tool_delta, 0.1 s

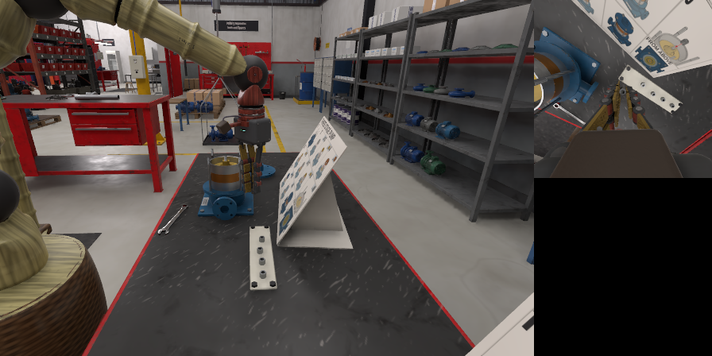R -33 299 721, 2 100 0, 64 -1 -77, 11. Camera 435, 0 36 93, 100 -1 0

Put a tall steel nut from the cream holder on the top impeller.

R503479467500500449497
